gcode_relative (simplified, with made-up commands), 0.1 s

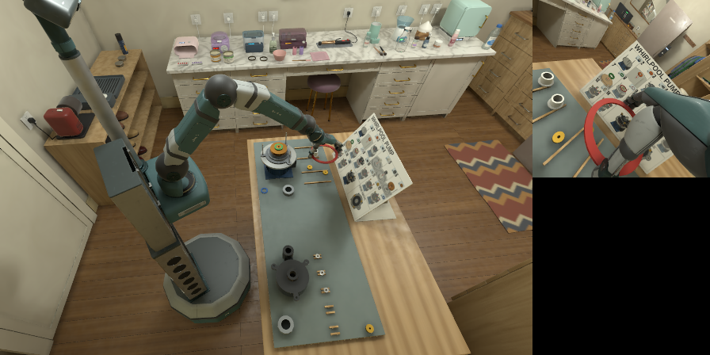R 670 -165 1064, 2 -1 -100, 96 -28 2, 96, tips 16 -20 119, 21 112 121, 4 113 122. Base. Camera 6 -718 1921, 34 53 -78, 84 -54 0

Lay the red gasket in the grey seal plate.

G91 G1 X-12.6 Y15.0 Z10.9 A-0.1 B-0.2 C0.9 S96.0
